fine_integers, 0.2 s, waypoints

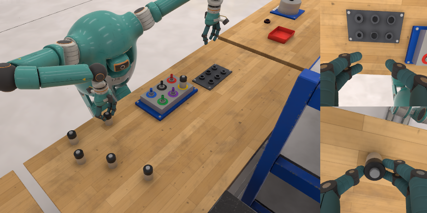R 339 -240 915, -1 0 -100, -29 96 0, 27, tips 0 -22 145, 12 22 146, -12 21 146. L 419 374 1071, -1 0 -100, 3 -100 0, 40, tips 0 29 145, 12 -28 147, -12 -27 146. Base. Camera 1052 -603 1700, -52 50 -70, 71 71 -2
33874,-23975,91458,4613,-30975,-27,2680,0,-2220,14488,1151,2239,14615,-1152,2100,14626,41902,37404,107104,-31372,-430,98,3965,0,2922,14520,1152,-2794,14650,-1151,-2713,14615,0,0,0

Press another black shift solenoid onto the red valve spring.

33866,-23824,92312,4614,-30977,-28,1085,0,926,12793,1152,-356,13568,-1152,-402,13491,41893,37438,107119,-31373,-431,96,3994,0,2894,14475,1152,-2827,14657,-1152,-2746,14622,-8,20,0
